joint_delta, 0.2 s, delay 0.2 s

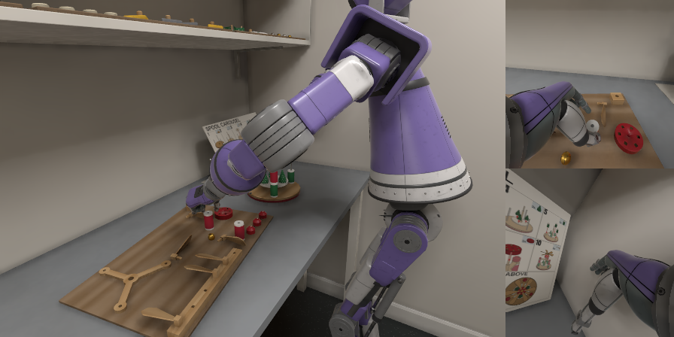R joints -63 132 30 108 25 -79 140, 490 -400 172, 27 -32 -91, 59 -69 42, 96, tips 15 -12 123, 21 106 124, 4 106 125, -13 107 122. L joints 42 71 -68 103 12 -22 112, 456 287 84, 23 -51 -83, -92 -40 0, 27, tips 15 -18 125, 15 -76 126, 6 -43 74, -10 -41 66. Torso joints 520. Base. Camera -135 899 501, 53 -78 -33, -84 -54 -4

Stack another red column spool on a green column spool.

R498501500498500501500500t500500500i500500500r500500500 L484484509482487505501499t500500500i500501500m500500500r500500499 B500500500
